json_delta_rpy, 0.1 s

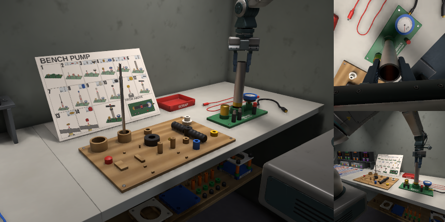R 601 -239 190, 0 0 -100, -72 -69 0, 37. Base. Camera -61 591 386, 77 -54 -34, -58 -81 0

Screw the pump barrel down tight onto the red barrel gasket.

{"arm": {"position": {"x": -0.2, "y": 0.3, "z": -2.9}, "rotation": {"roll": 0.0, "pitch": 0.0, "yaw": -0.2}, "grip": 0.23}}
